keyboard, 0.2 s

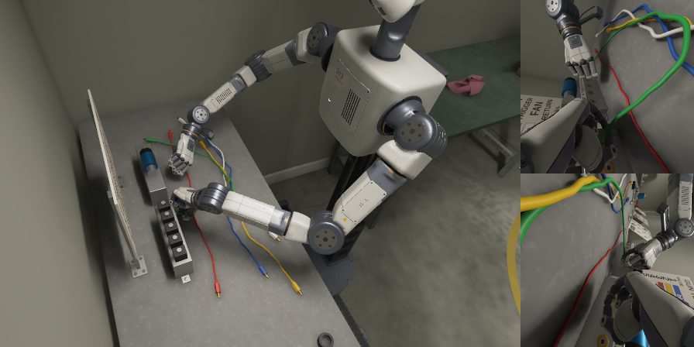R -237 988 827, -73 60 -33, 42 0 -91, 0, tips 17 40 106, 20 52 107, 7 44 68, -10 41 61, -21 40 55. L -174 989 646, -46 86 -21, 42 0 -91, 2, tips 19 -34 106, 18 -58 108, 6 -45 63, -10 -43 55, -22 -42 51. Base. Camera 1026, 7 76 64, 100 -9 0

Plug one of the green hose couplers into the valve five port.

L> z4 thumb -1 5 0 index -1 -5 0
